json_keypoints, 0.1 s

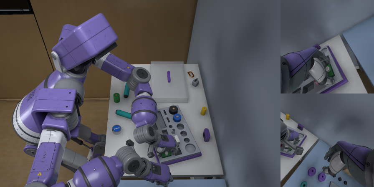R 420 -361 192, 0 0 -100, 100 0 0, 24, tips 15 27 124, 23 66 125, 6 66 125, -10 40 66. L 477 -172 50, 1 1 -100, -96 -28 -1, 51, tips 15 -14 124, 24 -80 126, 6 -80 125, -10 -40 66. Base. Camera 350 -761 1141, 1 66 -75, 100 -1 0
{"right": {"points": [419.7, -361.1, 311.7, 398.0, -360.9, 191.7, 441.5, -361.1, 191.7], "thumb": [14.8, 27.4, 124.4], "index": [23.5, 65.7, 125.2], "middle": [5.9, 66.1, 125.5], "ring": [-9.9, 40.1, 65.8]}, "left": {"points": [476.0, -173.6, 169.9, 442.4, -182.1, 49.6, 511.0, -162.2, 50.3], "thumb": [15.0, -13.6, 124.4], "index": [24.0, -80.0, 125.5], "middle": [6.3, -80.0, 125.4], "ring": [-9.9, -40.3, 66.0]}, "base": [0.0, 0.0, 0.000]}

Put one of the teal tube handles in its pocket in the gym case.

{"right": {"points": [419.7, -361.1, 311.7, 397.8, -360.9, 191.7, 441.7, -361.0, 191.7], "thumb": [14.8, 27.5, 124.4], "index": [23.5, 65.8, 125.1], "middle": [5.9, 66.2, 125.5], "ring": [-9.9, 40.1, 65.9]}, "left": {"points": [476.0, -173.6, 177.9, 442.3, -182.2, 57.6, 511.2, -162.1, 58.3], "thumb": [15.1, -13.8, 124.4], "index": [23.9, -79.5, 125.6], "middle": [6.2, -80.7, 125.3], "ring": [-9.8, -40.2, 65.4]}, "base": [-0.1, 0.1, 0.000]}
